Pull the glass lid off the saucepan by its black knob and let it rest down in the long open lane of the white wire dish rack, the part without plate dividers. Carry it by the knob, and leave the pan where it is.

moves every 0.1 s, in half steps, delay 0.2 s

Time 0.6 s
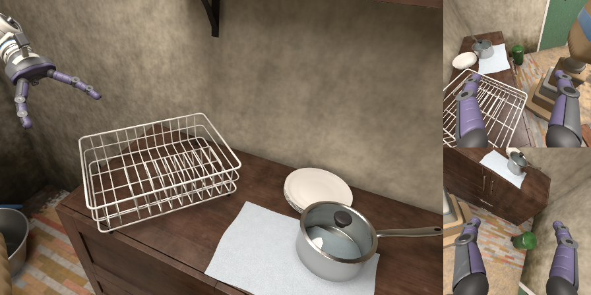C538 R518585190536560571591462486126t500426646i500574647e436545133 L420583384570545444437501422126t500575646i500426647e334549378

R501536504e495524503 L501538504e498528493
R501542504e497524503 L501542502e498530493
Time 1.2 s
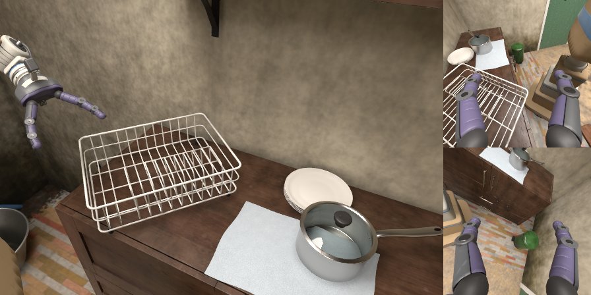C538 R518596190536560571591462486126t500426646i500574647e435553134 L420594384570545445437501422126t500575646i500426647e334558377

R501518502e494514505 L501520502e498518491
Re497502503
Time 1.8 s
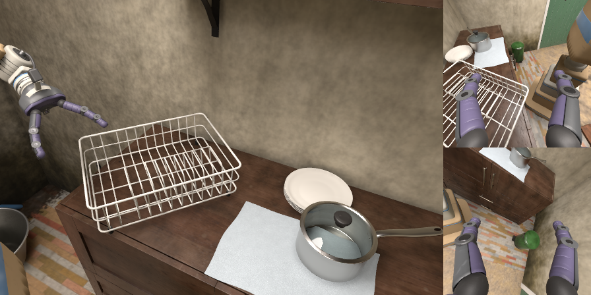C538 R518600190536560571591462486126t500426646i500574647e435556135 L420599384570545445437501422126t500575646i500426647e334561377

L537506496513502498500t500488500i500512500
L564510490522504496500t500488500i500512500
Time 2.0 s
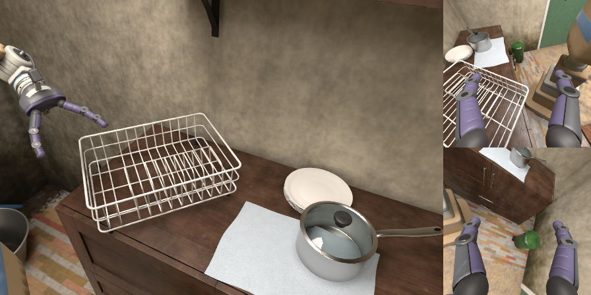C538 R518600190536560571591462486126t500426646i500574647e435556135 L421599384570546445437502422126t500574646i500427647e334562377

L588512486529502494500t500490500i500511500
L603514485529500492500t500493500i500511500
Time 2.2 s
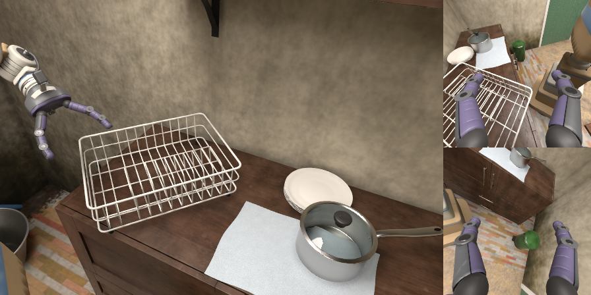C538 R518600190536560571591462486126t500426646i500574647e435556135 L427599383569549447436509424112t500565646i500436647e336564379

L608514482530498490500t500494500i500511500
L608514480531496488500t500495500i500511500
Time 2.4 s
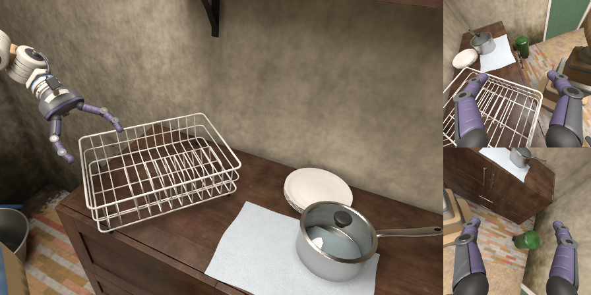C538 R518600190536560571591462486126t500426646i500574647e435556135 L438601381570553453436519426102t500560646i500442647e339566384

L610514481529496488500t500494500i500511500
L610516481525494487500t500493500i500511500
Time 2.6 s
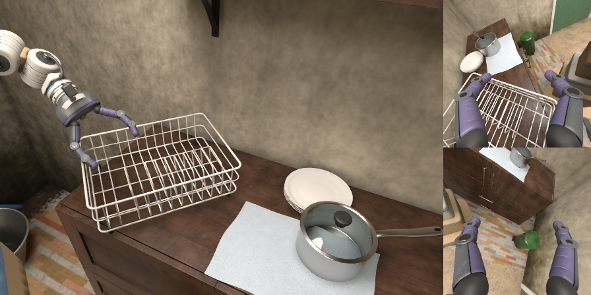C538 R518600190536560571591462486126t500426646i500574647e435556135 L449602379573556459437530428091t500556646i500449647e344568390

L608518480523492486500t500492500i500504500
L611518479524490484500t500492500i500505500
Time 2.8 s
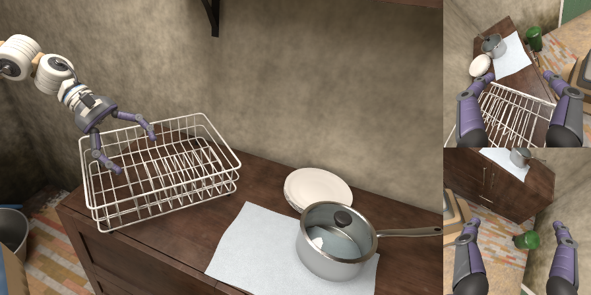C538 R518600190536560571591462486126t500426646i500574647e435556135 L461603377575556466439539431081t500552646i500455647e352568397

L608520482520490483500t500492500
L606522481517488484500t500503500i500502500
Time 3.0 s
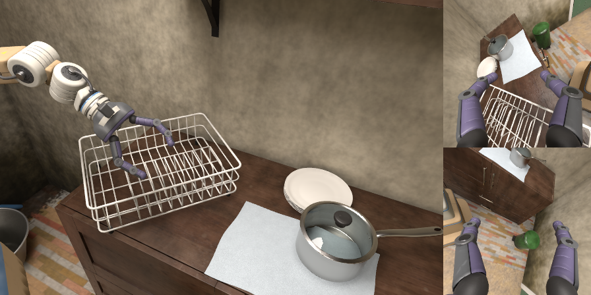C538 R518600190536560571591462486126t500426646i500574647e434556135 L473604375579554473444548433073t500547646i500457647e362568403

L606522481515486484500t500496499i500513498
L608522482511486483500t500498500i500501500
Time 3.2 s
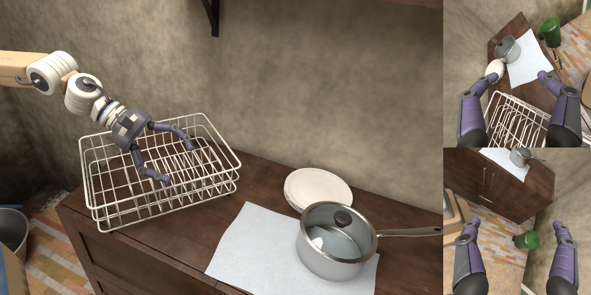C538 R518600190536560571591462486126t500426646i500574647e434556135 L484606373583551479449556434069t500545647i500459647e374569408

L608524482508484481500
L608526480502478480500t500497500e623534499
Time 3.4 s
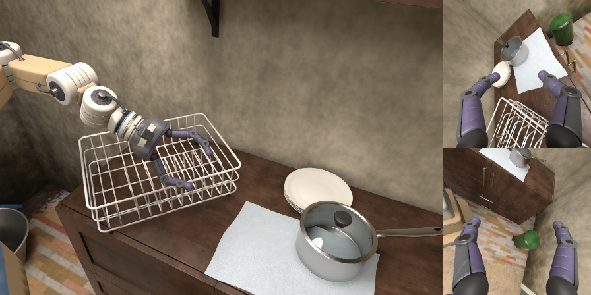C538 R518600190536560571591462485126t500426646i500574647e434556135 L496607371587547485456561435061t500543646i500465646e386572410

L606526481497474480500
L597528483491472483500
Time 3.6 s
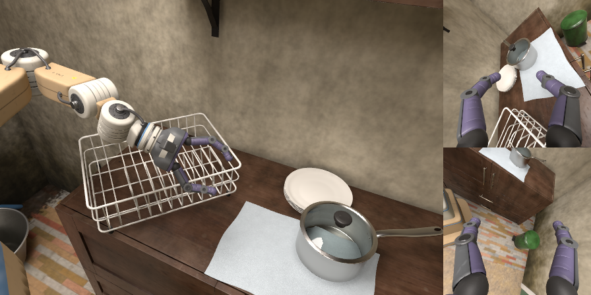C538 R518600190536560571591462486126t500426646i500574647e434556135 L507609368591540492465565432064t500542646i500461647e399575411

L589528483486470485500
L575526485481468488500
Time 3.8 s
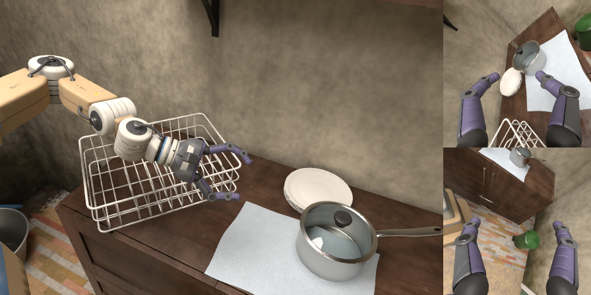C538 R518601190536560571591462485126t500426646i500574647e434556135 L518611366594534499476565428063t500541646i500461647e410580409

L564524488478468489500
L551522490477468493500
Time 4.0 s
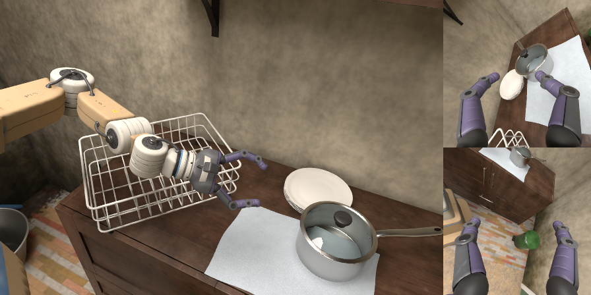C538 R518601190536560571591462485126t500426646i500574647e434556135 L526613365595530508487560421063t500540646i500460647e420586405

L542520492476470497500
L538518492475472499500
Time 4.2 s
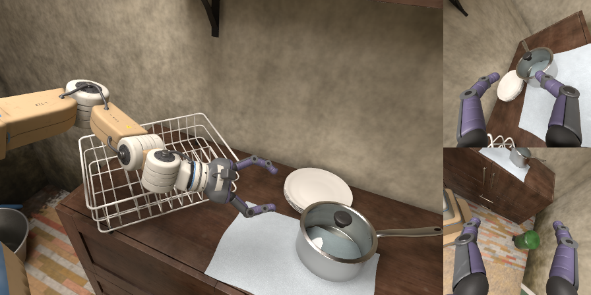C538 R518601190536560571591462486126t500426646i500574647e434556135 L532615363594529516498554416063t500540646i500460647e427591401

L535516494473472498500
L531516493472474502500
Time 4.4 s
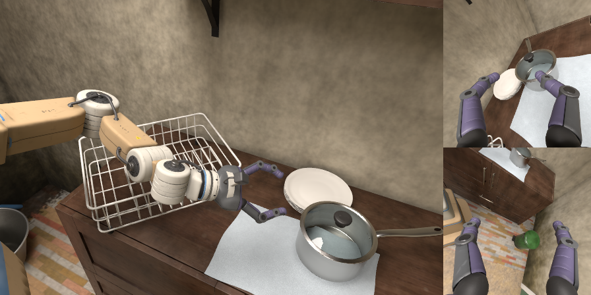C538 R518601190536560571591462486126t500426646i500574647e434556135 L536616363593530523507546411063t500540646i500460647e432594396

L531514493470476503500
L531514495469478505500
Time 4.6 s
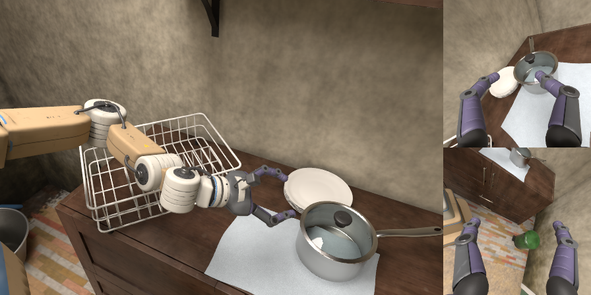C538 R518601190536560571591462486126t500426646i500574647e434556135 L539617362590533528516537408063t500540646i500460647e436598392

L533516493467480505500
L535518494467480507500
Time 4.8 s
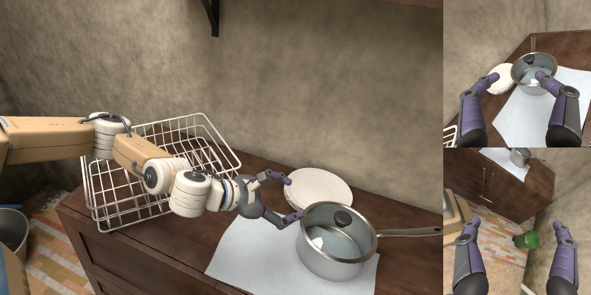C538 R518601190536560571591462486126t500426646i500574647e434556135 L543619361587538532523526406063t500540646i500460647e439604386

L544518492469480507500
L559518491474482505500
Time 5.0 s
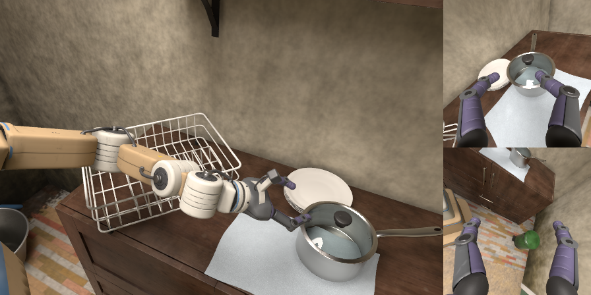C538 R518601190536560571591462486126t500426646i500574647e434556135 L546620360584544533529515406063t500540646i500460647e442608379

L571520486476486503500
L562516487485492502500
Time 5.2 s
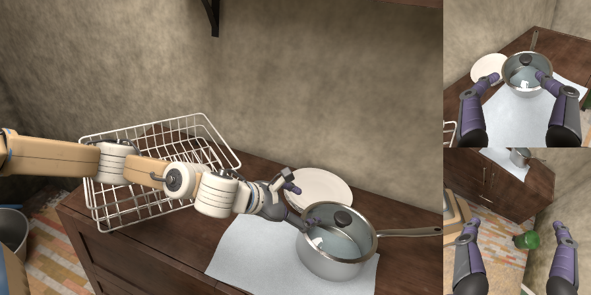C538 R518601190536560571591462486126t500426646i500574647e434556135 L552622359580549534535506407063t500540646i500460647e447609372

L544510492
L523504501501498498500
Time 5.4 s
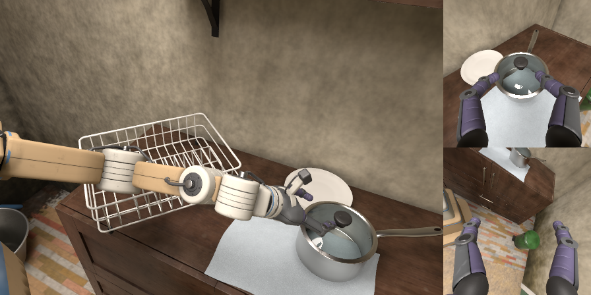C538 R518601190536560571591462486126t500426646i500574647e434556135 L559624357578553533539500408063t500540646i500460647e452608365

hold
hold
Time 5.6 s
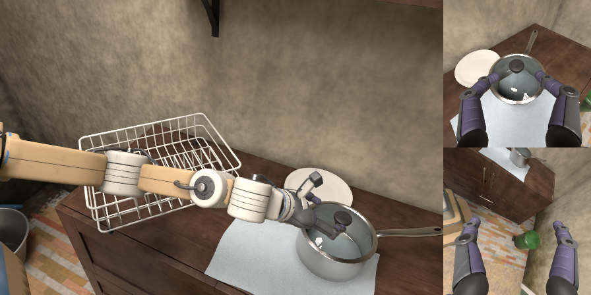C538 R518601190536560571591462486126t500426646i500574647e434556135 L562625357578552533539500408063t500540646i500460647e454606364

hold
hold
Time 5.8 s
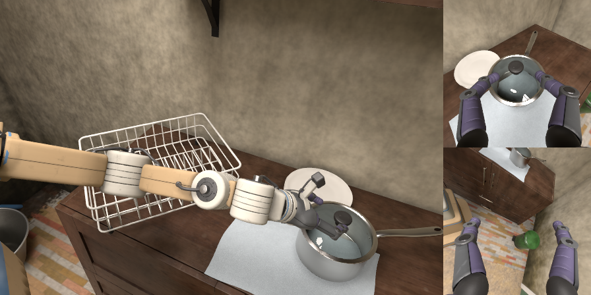C538 R518601190536560571591462486126t500426646i500574647e434556135 L562625357578552534539500408063t500540646i500460647e454606364

hold
L501504504
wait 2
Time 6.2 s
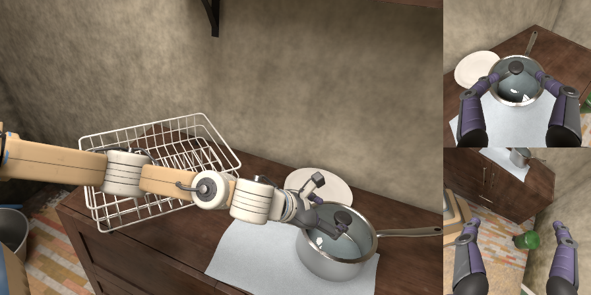C538 R518601190536560571591462486126t500426646i500574647e434556135 L562625357579552534539500408063t500540646i500460647e454606364

hold
L512514508t500497500i500504500
L525528516t500493499i500510498
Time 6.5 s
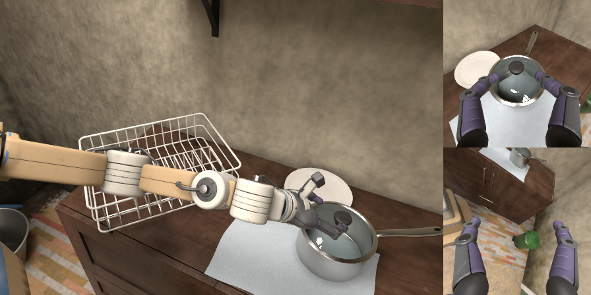C538 R518601190536560571591462486126t500426646i500574647e434556135 L562625357579552534539500408063t500540646i500460647e454606364

L538538520t500497500i500504500
L546542522t500501500i500498500
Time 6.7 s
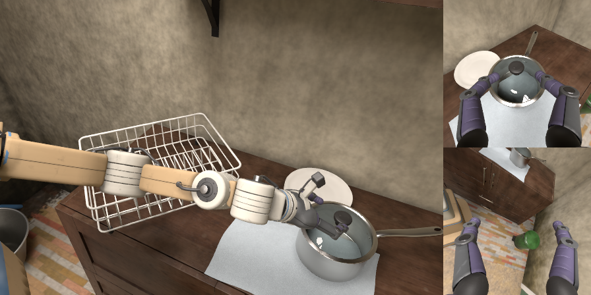C538 R518601190536560571591462486126t500426646i500574647e434556135 L564626358578552534540500408060t500539646i500462647e455605362

L540536520
L525524514
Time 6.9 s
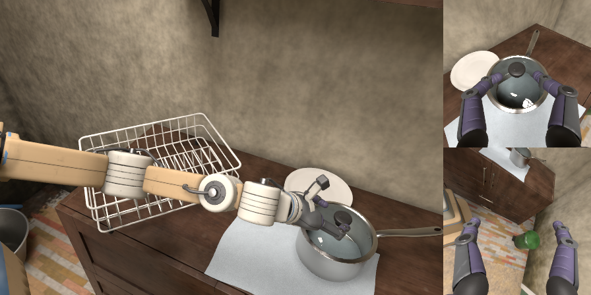C538 R518601190536560571591462486126t500426646i500574647e434556135 L568630360578552534539500408053t500536646i500466646e458603358

L512514508
hold
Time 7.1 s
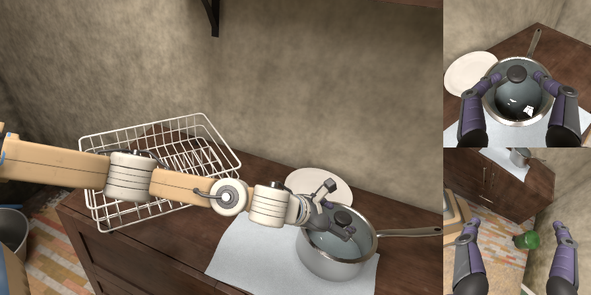C538 R518601190536560571591462486126t500426646i500574647e434556135 L572634362578552534539500408058t500538646i500463647e460601355

hold
hold
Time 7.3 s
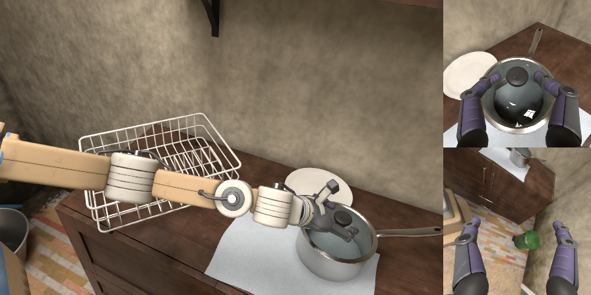C538 R518601190536560571591462486126t500426646i500574647e434556135 L573634362578552534539500408059t500538646i500462647e460600355

hold
Lt500494500i500506500
L502504501t500488500i500512500
Lt500488500i500512500
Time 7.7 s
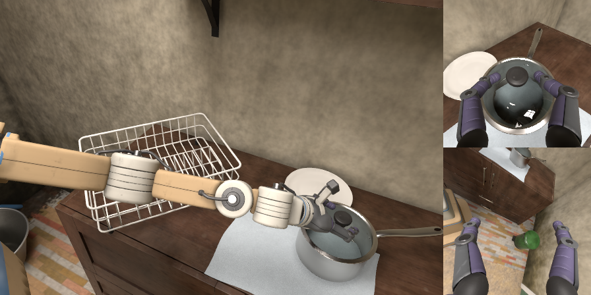C538 R518601190536560571591462486126t500426646i500574647e434556135 L573634362579552534539500408059t500538646i500462647e460600355

L502502501t500488500i500512500
Lt500498499i500504499
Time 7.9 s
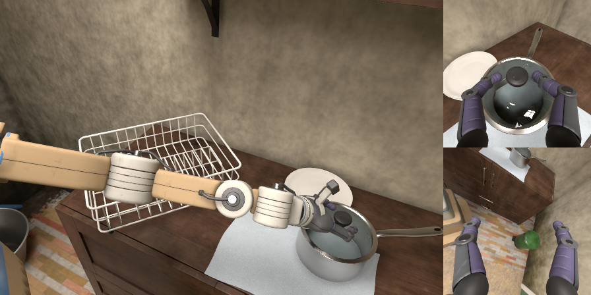C538 R518601190536560571591462486126t500426646i500574647e434556135 L573635362579552533539500408044t500530646i500469647e460600354

Lt500489496i500519494
Lt500479491i500533485
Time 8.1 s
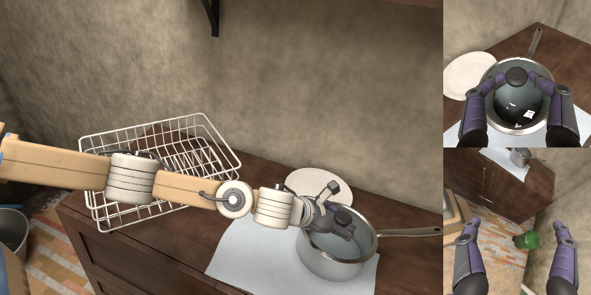C538 R518601190536560571591462486126t500426646i500574647e434556135 L573634362579552534539500408037t500526646i500472647e460600354

Lt500474489i500539481
hold
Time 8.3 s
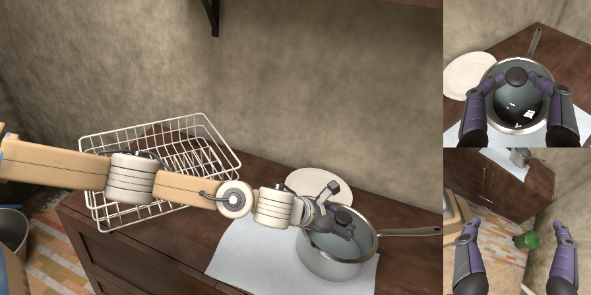C538 R518601190536560571591462486126t500426646i500574647e434556135 L573635362578552534539500408036t500526645i500474646e460600354

Lt500473489i500539482
Li500539481
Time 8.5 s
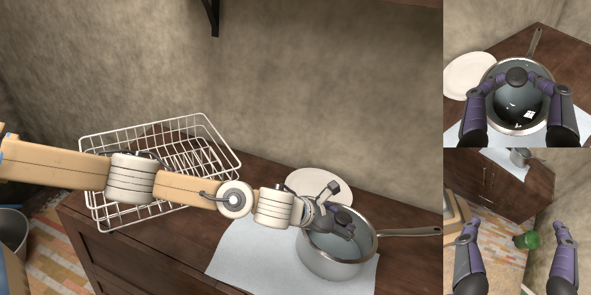C538 R518601190536560571591462486126t500426646i500574647e434556135 L573635362578552533539500408034t500525645i500474646e460600354

hold
hold
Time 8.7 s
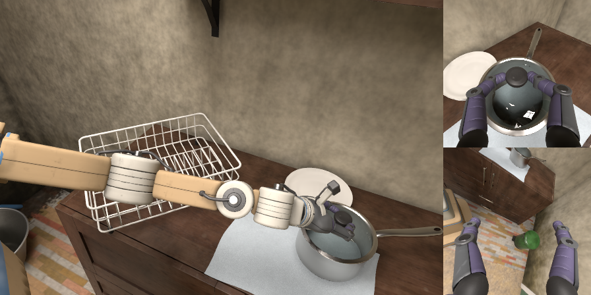C538 R518601190536560571591462486126t500426646i500574647e434556135 L573635362579552533539500408034t500525645i500474646e460600354

L499500502
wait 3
R499498502 L499498502e498502491
R499486502e499478502 L499486502e496500478
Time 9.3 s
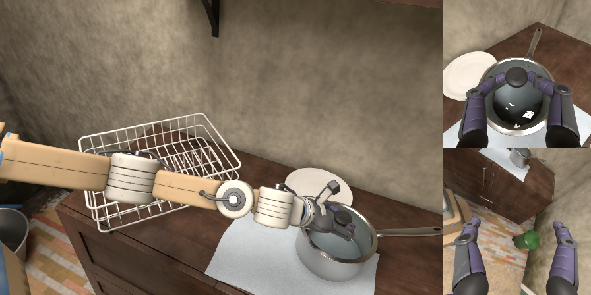C538 R518601190536560571591462486126t500426646i500574647e434556135 L573634362578552533539500408034t500525645i500474646e460600354

R499470502e499458502 L499470502e497488468
R499456504e499450502 L499454502e498476464
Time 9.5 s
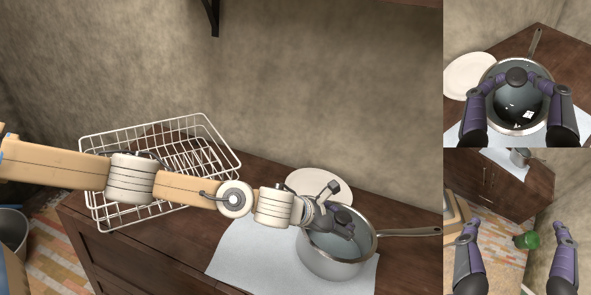C538 R518600190536560571591462486126t500426646i500574647e434554135 L573634362578552533539500408034t500525645i500474646e460600353

R499454504e500454500 L498454501e499470468
R499460504e500458500 L498460501e500466473
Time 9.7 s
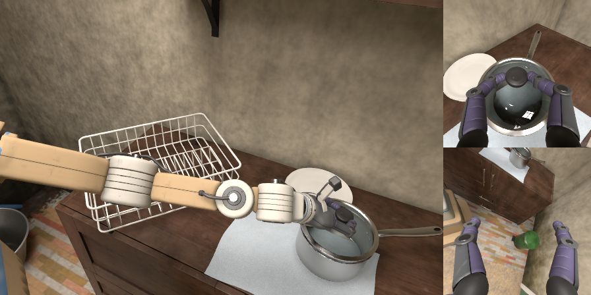C538 R518596190536560571591462486126t500426646i500574647e434549135 L573629362579552533539500408034t500525645i500474646e460598349

R499464502e500460500 L499464502e501462475
R499464502e500458500 L499466502e501460475
